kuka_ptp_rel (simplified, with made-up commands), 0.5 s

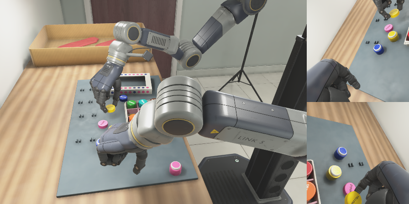R joints -8 52 -19 64 27 -78 -18, 615 25 66, 0 0 -100, 71 70 0, 14, tips 15 26 124, 15 67 125, 6 44 69, -10 40 61, -21 40 55. L joints 56 71 -68 73 84 -72 -31, 583 304 111, 0 -1 -100, -76 65 0, 24, tips 15 -20 124, 15 -74 125, 7 -44 74, -10 -41 66, -21 -39 60. Torso joints 520. Base. Camera 591 648 513, -15 -80 -57, -99 17 3

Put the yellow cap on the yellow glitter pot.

R: PTP_REL {A1 -7.25, A2 3.40, A3 -1.26, A4 -6.72, A5 -2.49, A6 4.51, A7 5.83}
R: GRIP(0.0)
R: SET_middle({middle_x 0.1, middle_y 0.1, middle_z -4.4})
R: SET_ring({ring_x 0.4, ring_y 0.9, ring_z -3.9})
R: SET_little({little_x -0.5, little_y 1.4, little_z -2.4})
L: PTP_REL {A1 -0.04, A2 0.03, A3 -0.04, A4 0.12, A5 -0.07, A6 0.02, A7 0.17}
L: GRIP(23.7)
